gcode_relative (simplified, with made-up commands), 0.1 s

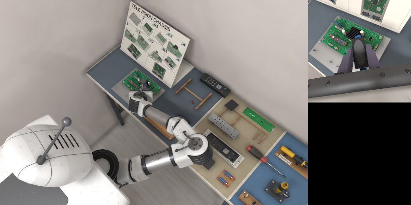R 654 252 81, 56 48 -68, 65 -76 1, 29. Base. Camera 245 -395 1282, 28 41 -87, 70 -71 -10

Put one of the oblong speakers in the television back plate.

G91 G1 X-5.4 Y10.3 Z-0.5 A-0.2 B0.1 C5.3 S0.3
